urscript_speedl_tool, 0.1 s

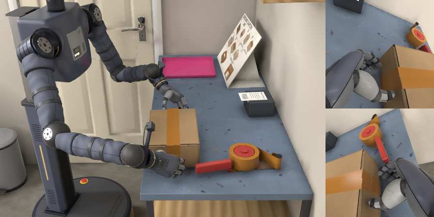R -6 820 1118, 6 53 85, 92 29 -25, 61, tips 16 9 125, 21 84 126, 4 84 126, -13 85 122, -28 87 109. L 19 820 1440, -6 53 -85, -95 -29 -11, 66, tips 23 -3 124, 21 -84 126, 4 -84 125, -13 -85 121, -28 -87 109. Base. Camera 889, -2 49 87, 100 4 0

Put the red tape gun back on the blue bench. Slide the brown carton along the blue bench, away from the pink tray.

speedl(in_tool([0.015, 0.002, -0.017, 0.00, 0.00, 0.00]), a=5) # right
rq_move(92) # right
set_thumb([0.000, 0.000, 0.000]) # right
set_index([0.000, 0.000, 0.000]) # right
set_middle([0.000, 0.000, 0.000]) # right
set_ring([0.000, 0.000, 0.000]) # right
set_little([0.000, 0.000, 0.000]) # right
speedl(in_tool([0.008, 0.001, -0.014, 0.00, 0.00, 0.00]), a=5) # left
rq_move(95) # left
set_thumb([0.000, 0.000, 0.000]) # left
set_index([0.000, 0.000, 0.000]) # left
set_middle([0.000, 0.000, 0.000]) # left
set_ring([0.000, 0.000, 0.000]) # left
set_little([0.000, 0.000, 0.000]) # left
set_base([0.000, 0.000, 0.00])
